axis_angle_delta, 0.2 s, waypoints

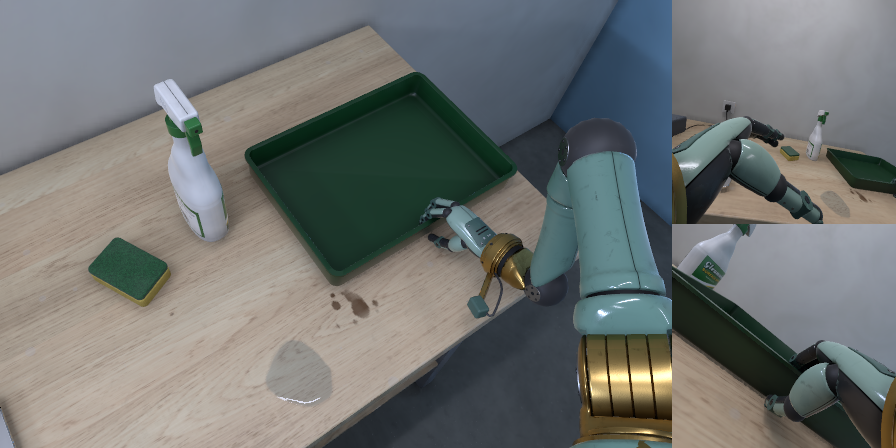R 218 -472 19, 48 -32 -81, 52 -64 56, 16, tips 13 24 104, 18 52 106, 4 54 105. L 384 90 221, -25 -87 -42, -89 38 -26, 81, tips 13 10 103, 18 -89 104, 3 -89 105. Camera 328 -4 736, 4 -53 -85, -98 -18 6

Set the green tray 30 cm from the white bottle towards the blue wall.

right position: 0.0 0.0 0.0; gripper: 1.3; thumb: 0.0 0.3 0.1; index: 0.0 0.2 0.0; middle: 0.0 -0.5 0.0
left position: 0.0 0.0 0.0; rotation: -0.30 -0.93 -0.21 0.1
